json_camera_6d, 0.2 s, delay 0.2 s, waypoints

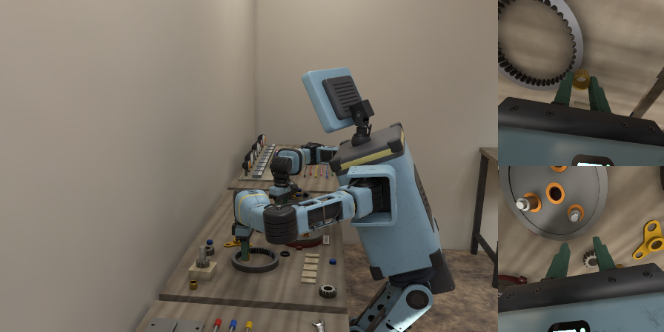R 138 198 2071, 2 97 25, -68 20 -70, 40. L -13 316 1755, 1 97 26, -19 25 -95, 27. Base. Camera 831, -1 -97 -26
{"right": {"position": [0.138, 0.198, 2.071], "rotation": [0.730, 0.164, -0.664, -0.683, 0.196, -0.703], "gripper": 0.040}, "left": {"position": [-0.013, 0.316, 1.755], "rotation": [0.983, 0.035, -0.182, -0.185, 0.254, -0.949], "gripper": 0.027}, "base": [0.000, 0.000, 0.000]}

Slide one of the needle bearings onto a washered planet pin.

{"right": {"position": [0.091, 0.205, 2.094], "rotation": [0.714, 0.173, -0.679, -0.700, 0.195, -0.687], "gripper": 0.039}, "left": {"position": [0.019, 0.299, 1.794], "rotation": [0.982, 0.035, -0.184, -0.187, 0.255, -0.949], "gripper": 0.000}, "base": [0.000, 0.000, 0.000]}
